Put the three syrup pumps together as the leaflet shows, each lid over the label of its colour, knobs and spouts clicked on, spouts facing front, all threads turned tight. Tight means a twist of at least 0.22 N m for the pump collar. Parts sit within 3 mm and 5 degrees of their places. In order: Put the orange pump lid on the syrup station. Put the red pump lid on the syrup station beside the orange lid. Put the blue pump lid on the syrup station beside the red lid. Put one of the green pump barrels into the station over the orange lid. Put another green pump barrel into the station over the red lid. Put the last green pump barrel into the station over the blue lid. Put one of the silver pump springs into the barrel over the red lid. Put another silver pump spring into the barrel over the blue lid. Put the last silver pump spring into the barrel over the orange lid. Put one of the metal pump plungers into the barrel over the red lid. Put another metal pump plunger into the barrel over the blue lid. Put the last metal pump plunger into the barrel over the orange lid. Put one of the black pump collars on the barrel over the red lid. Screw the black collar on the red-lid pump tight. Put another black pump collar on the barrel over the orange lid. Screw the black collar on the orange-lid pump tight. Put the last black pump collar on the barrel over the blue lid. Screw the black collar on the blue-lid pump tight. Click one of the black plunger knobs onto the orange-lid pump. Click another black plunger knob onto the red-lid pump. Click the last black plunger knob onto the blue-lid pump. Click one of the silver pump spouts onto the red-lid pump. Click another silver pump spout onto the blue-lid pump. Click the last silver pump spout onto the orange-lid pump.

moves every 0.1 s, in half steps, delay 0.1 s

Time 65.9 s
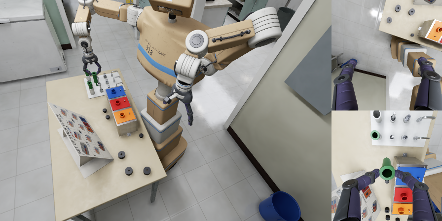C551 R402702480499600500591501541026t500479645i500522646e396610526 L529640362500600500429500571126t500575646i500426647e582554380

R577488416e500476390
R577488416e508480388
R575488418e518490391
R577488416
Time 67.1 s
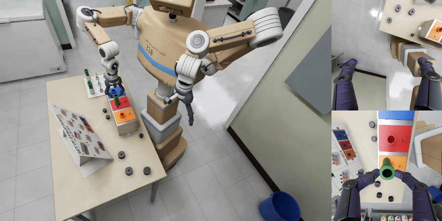C551 R449697428500600501591500541026t500479645i500522646e421604464 L529640362500600500429500571126t500575646i500426647e583554380

R528510471
R511508491
hold
R500498504
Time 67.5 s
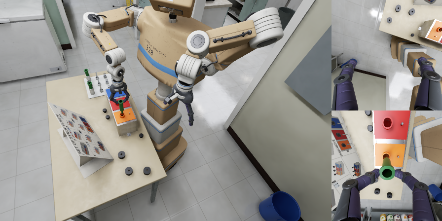C551 R454699422500600500591500541026t500479645i500522646e425606460 L529640362500600500429500571126t500575646i500426647e582554380

hold
hold
hold
R498498504
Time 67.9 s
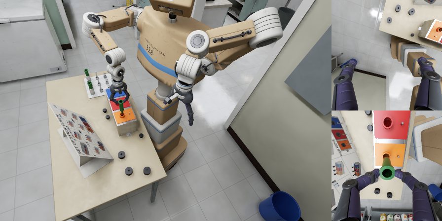C551 R454699422500600500591500541026t500479645i500522646e424606460 L529640362500600500429500571126t500575646i500426647e583554380

R496498506
hold
hold
hold
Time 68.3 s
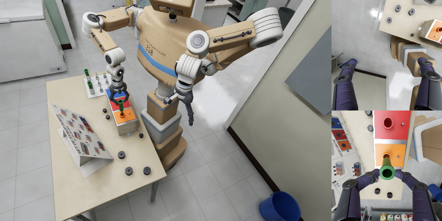C551 R453699422500600500591500541026t500479645i500522646e424606461 L529640362500600500429500571126t500575646i500426647e583554380

R502498504
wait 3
R498506502502500500500
R498518502
R498528502502500498500
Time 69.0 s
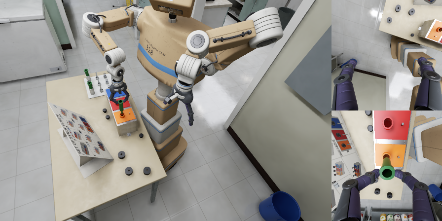C551 R454699422500600500591500541026t500479645i500522646e424606460 L529640362500600500429500571126t500575646i500426647e583554380

R498534504
R500534504
R502532502
R500524502
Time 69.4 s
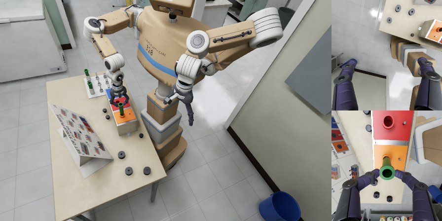C551 R453707422501600502591498541026t500479645i500522646e425612459 L529640362500600500429500571126t500575646i500426647e583554380

R500518504
R500512504
R500508504
R500506504
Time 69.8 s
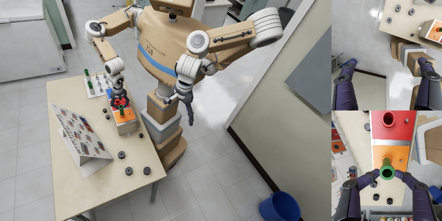C551 R453711422501600502591499541026t500479645i500522646e425615459 L529640362500600500429500571126t500575646i500426647e583554380

hold
R502500502
hold
R500498504
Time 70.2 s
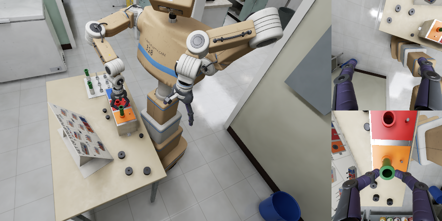C551 R453712422501600501591499541026t500479645i500522646e426615459 L529640362500600500429500571126t500575646i500426647e583554380

hold
R500498504
R500504502
R500514502
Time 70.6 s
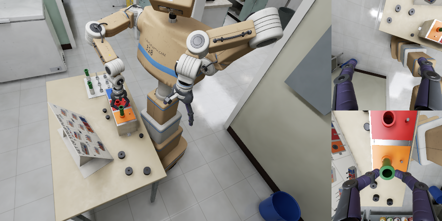C551 R453713422501600501591499541026t500479645i500522646e426616459 L529640362500600500429500571126t500575646i500426647e583554380

R500526504
R500538504
R500544504
R500544502
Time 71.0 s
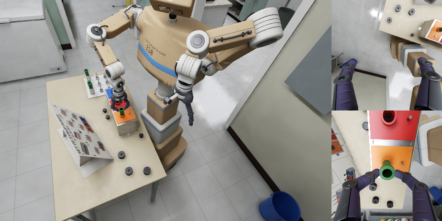C551 R453719422501600502591498541026t500479645i500522646e427621458 L529640362500600500429500571126t500575646i500426647e583554380

R500536502
R502528504e510516495
R500518504
R500510502
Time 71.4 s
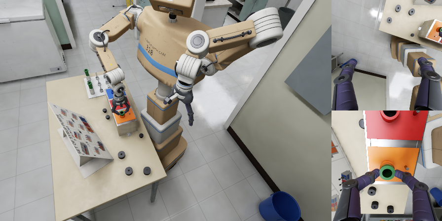C551 R453727422501600502591498541026t500479645i500522646e428625458 L529640362500600500429500571126t500575646i500426647e583554380

R500504502
R500500504
hold
hold
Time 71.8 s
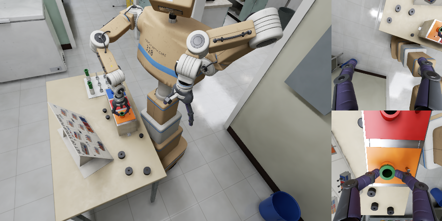C551 R453728422501600501591499541026t500479645i500522646e429626458 L529640362500600500429500571126t500575646i500426647e583554381

Rt500518493i500472488
Rt500506498i500490497
Rt500499500i500501500
Rt500497500i500503500
Rt500496500i500505500
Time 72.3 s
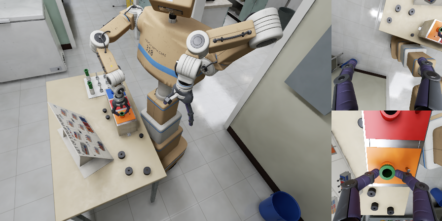C551 R453728422501600501591499541029t500477646i500523646e429626458 L529640362500600500429500571126t500575646i500426647e583554381

R502496502t500492500i500507500
Ri500507500
Ri500504500
R500496504
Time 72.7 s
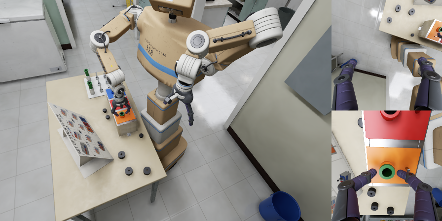C551 R453728422501600501591499541045t500469646i500531646e429626457 L529640362500600500429500571126t500575646i500426647e583554381

R493484510
R485472517t500498500i500501500
R466466538
R449470557
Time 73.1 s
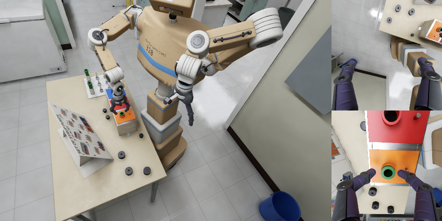C551 R451725424501600501591499541046t500468646i500531646e426624459 L529640362500600500429500571126t500575646i500426647e583554381

R434482574
R425492582500500500500
R425500584e440486573
R423502584e446484577
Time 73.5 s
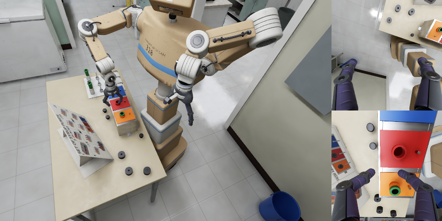C551 R437722439501600501591499541048t500467646i500532646e413620471 L529640362500600500429500571126t500575646i500426647e583554381

R423504584e449492585
R425504582e452508598
R423506584500500502500
R423506582e471512597
